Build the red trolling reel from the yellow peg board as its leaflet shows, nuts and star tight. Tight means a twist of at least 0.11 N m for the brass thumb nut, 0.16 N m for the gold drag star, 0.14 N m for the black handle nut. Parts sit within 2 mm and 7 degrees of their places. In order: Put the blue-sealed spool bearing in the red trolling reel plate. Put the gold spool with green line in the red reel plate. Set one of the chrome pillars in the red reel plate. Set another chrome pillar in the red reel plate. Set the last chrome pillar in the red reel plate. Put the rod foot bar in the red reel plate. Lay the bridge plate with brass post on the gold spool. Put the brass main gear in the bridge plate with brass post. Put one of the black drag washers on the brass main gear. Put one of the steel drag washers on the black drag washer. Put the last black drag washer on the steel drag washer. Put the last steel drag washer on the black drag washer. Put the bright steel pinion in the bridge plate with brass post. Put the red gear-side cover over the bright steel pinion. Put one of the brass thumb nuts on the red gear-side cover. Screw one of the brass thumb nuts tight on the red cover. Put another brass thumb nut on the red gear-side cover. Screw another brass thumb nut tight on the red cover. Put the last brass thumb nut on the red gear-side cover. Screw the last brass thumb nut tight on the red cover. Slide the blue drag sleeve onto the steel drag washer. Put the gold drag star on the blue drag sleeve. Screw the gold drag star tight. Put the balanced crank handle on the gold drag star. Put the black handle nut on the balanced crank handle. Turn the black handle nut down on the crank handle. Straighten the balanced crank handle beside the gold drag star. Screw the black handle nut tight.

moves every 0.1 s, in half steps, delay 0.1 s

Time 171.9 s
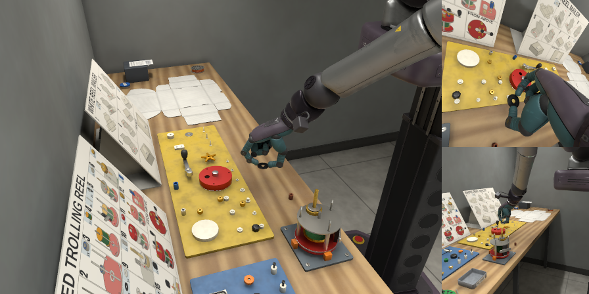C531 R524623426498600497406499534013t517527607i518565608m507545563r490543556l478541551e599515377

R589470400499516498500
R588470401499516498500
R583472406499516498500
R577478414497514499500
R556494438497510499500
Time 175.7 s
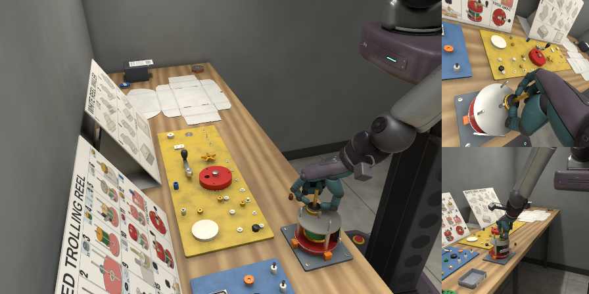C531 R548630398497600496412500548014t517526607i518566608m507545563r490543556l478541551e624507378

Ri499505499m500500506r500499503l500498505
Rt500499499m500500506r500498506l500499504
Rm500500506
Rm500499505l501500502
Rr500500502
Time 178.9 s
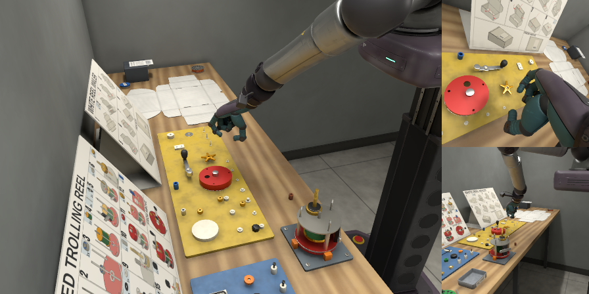C531 R500627471499600499414500550022t517521606i517573608m507544574r490541566l478539560e557525396

R423518621501502502500e415534600
R423518621e420532608
R424520622503502501500e429528610
R422518623503502501500e434522619
R424518622e441522627
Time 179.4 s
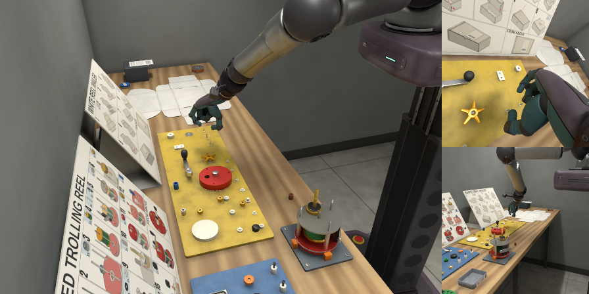C531 R483631495499600499414499551022t517521606i517573608m507544574r490541566l478539560e538531417

R428526613e451526625
R439540600501502502500e466538611
R455552573e481546588
R475554543e493548558
R490544518
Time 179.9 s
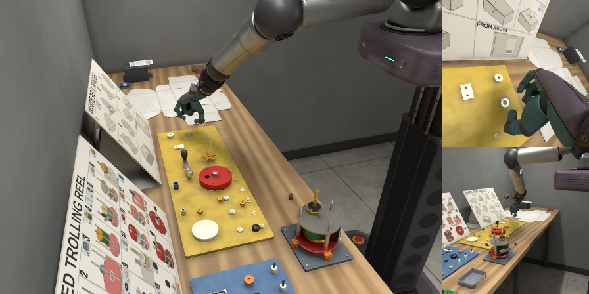C531 R469638518499600500415499552022t517521606i517573608m507544574r490541566l478539560e529537442

R498526504
hold
hold
hold
hold
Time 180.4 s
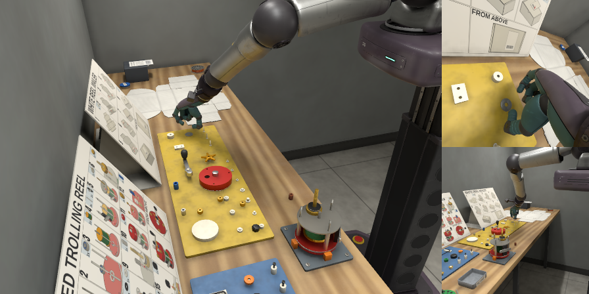C531 R468644520498600501415498553022t517521606i517573608m507544574r490541566l478539560e529542445

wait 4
R503512498
R503526498
R504536500
R503534501
R501526502
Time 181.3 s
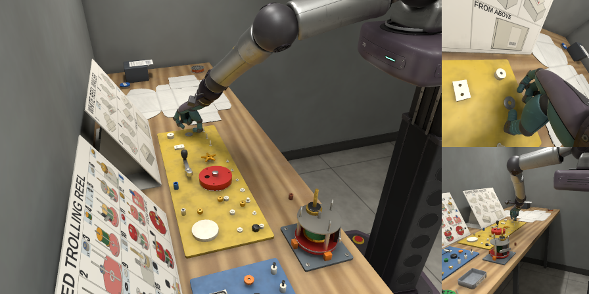C531 R468648520499600501415498552022t517521606i517573608m507544574r490541566l478539560e529544446

R500520500
hold
hold
R503500501
R503500501
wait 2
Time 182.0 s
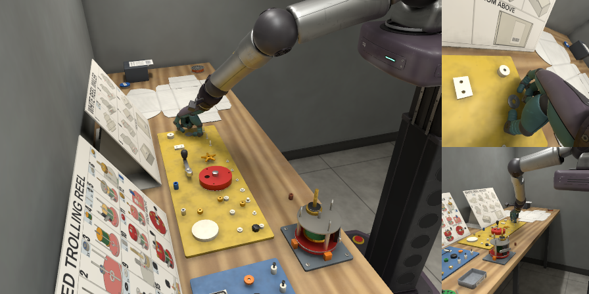C531 R468652520498600501415498553022t517521606i517573608m507544574r490541566l478539560e529547448

hold
hold
R502500499
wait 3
Rt501506500i501495500
Rt501510500
Rt500504500i500495500
Rt500501500i500495500
Ri500495500
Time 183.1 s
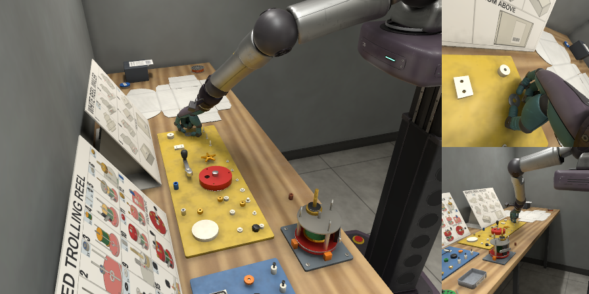C531 R468652520498600501415498553013t517528606i517567607m507544574r490541566l478539560e529547448

Rt500501500
Rt500499500i500499500
Rt500502499i500498499m500500499r500500499l501500499
Rt500503498i501497498m500500497r500500497l501500497
Rt500503499
Rt500504499i501494498m500500497r500500497l501500497
Rm500500497r500500497l500500498
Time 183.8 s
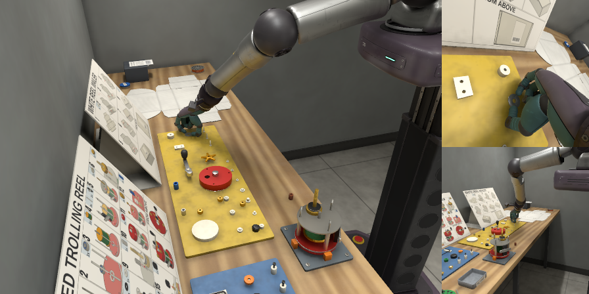C531 R468652520498600501415498553012t517527606i518565607m507544571r490541563l479539557e529547448

Rm500500497l500500498
Rm500500497r500500497l500500498
hold
R503496501m500500497r500501497l500501498
R503490501
R503476501e498488492
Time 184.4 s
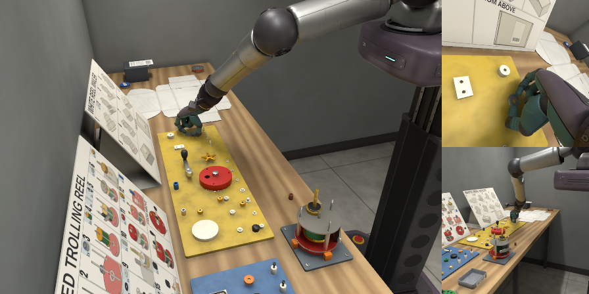C531 R468652520499600501415498553012t517527607i518565608m507544566r490541559l479540553e529547448

R503458498m500501498r499501499l500501499e497476483
R513442483e500462461
R528432457e507452433
R547434430e517450408
R563448406500498500500e533460387
